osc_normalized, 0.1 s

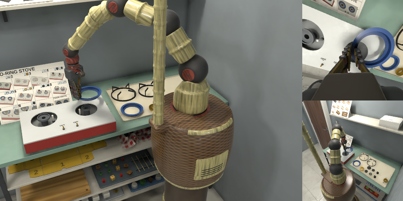R 548 431 166, -1 -1 -100, 40 -92 0, 11. Base. Camera -943 639 1079, 76 -34 -55, -40 -92 1

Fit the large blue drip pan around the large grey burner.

[-0.038, 0.147, 0.001, -0.010, 0.003, 0.041, 0.91, 0.000, 0.000, 0.000]
